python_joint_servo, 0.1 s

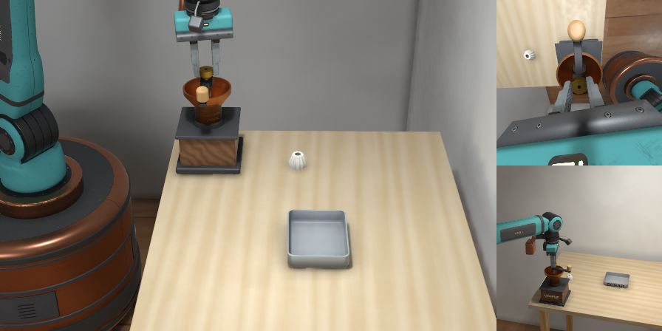R joints 0 4 92 0 84 -134, 700 0 213, 1 0 -100, -72 -69 -1, 27. Camera 1664 -1142 939, -51 67 -54, 81 59 -2
arm.servo_j([0.000, 0.065, 1.607, 0.000, 1.458, -2.338])
arm.gripper.move(0.027)

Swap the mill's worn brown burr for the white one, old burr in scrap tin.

arm.servo_j([-0.003, 0.066, 1.605, -0.004, 1.466, -2.720])
arm.gripper.move(0.000)
